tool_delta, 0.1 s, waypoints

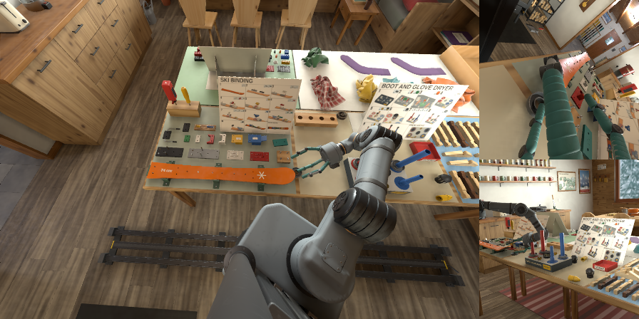R 289 760 318, -89 34 -32, -32 -94 -12, 110. Base. Camera 828, 0 90 44, 100 0 0

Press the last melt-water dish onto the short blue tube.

R509487465500500498501 B500500500
